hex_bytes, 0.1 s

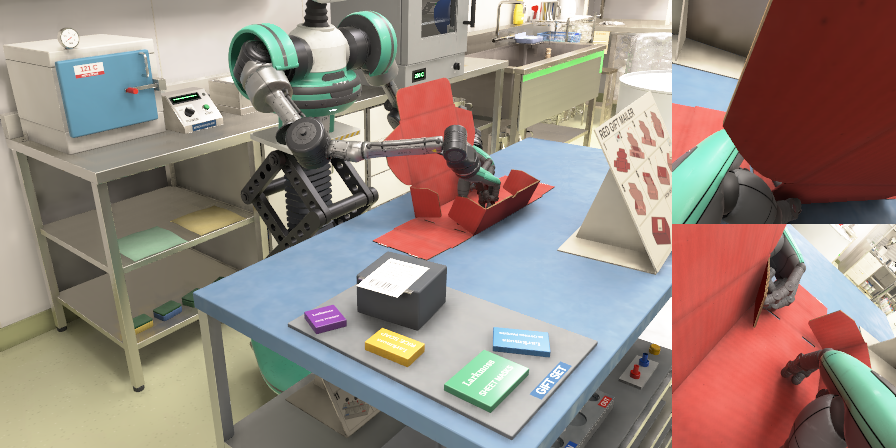R 307 559 1354, 1 100 0, 71 -1 70, 91, tips 15 -7 124, 24 99 125, 6 98 124, -10 41 64, -22 39 58. L 321 540 1509, -57 48 -67, -76 0 65, 14, tips 14 -30 125, 23 -59 125, 6 -59 124, -10 -42 58, -21 -41 53. Base. Camera 1424, -1 39 92, 100 3 0

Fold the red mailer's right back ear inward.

80080080080080080013B8008008008008008008008008008008008008008008007F78017F088A8027BCBE381083C8018007CA8008007B380180180181B7FD80181B800800800
